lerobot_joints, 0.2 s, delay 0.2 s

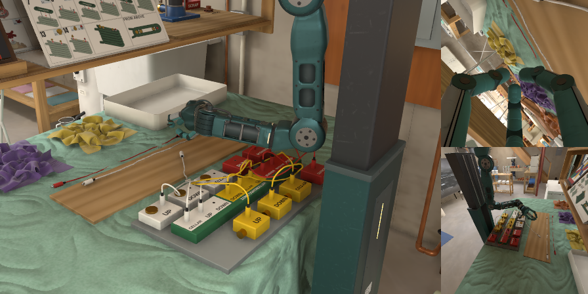R joints -21 -13 108 -80 -68 -52, 485 -27 957, 83 -18 -53, -8 90 -43, 15, tips 0 -16 152, 14 8 153, -14 8 153. Torso joints 765. Base. Camera -465 1075 1549, 53 -74 -42, -81 -59 2
{"j1.pos": -20.6, "j2.pos": -12.8, "j3.pos": 108.5, "j4.pos": -79.5, "j5.pos": -67.9, "j6.pos": -52.3, "grip.pos": 10, "thumb_x.pos": 0.0, "thumb_y.pos": -16.1, "thumb_z.pos": 152.4, "index_x.pos": 13.6, "index_y.pos": 7.9, "index_z.pos": 152.5, "middle_x.pos": -13.6, "middle_y.pos": 7.8, "middle_z.pos": 152.5, "t1.pos": 765.1, "forward.pos": 0.0, "left.pos": 0.0, "turn_left.pos": 0.0}

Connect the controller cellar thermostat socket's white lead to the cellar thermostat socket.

{"j1.pos": -17.4, "j2.pos": -6.0, "j3.pos": 92.6, "j4.pos": -86.0, "j5.pos": -64.5, "j6.pos": -68.6, "grip.pos": 10, "thumb_x.pos": 0.0, "thumb_y.pos": -16.3, "thumb_z.pos": 152.4, "index_x.pos": 13.8, "index_y.pos": 8.1, "index_z.pos": 152.7, "middle_x.pos": -13.8, "middle_y.pos": 8.1, "middle_z.pos": 152.7, "t1.pos": 765.1, "forward.pos": -0.1, "left.pos": 0.0, "turn_left.pos": 0.0}
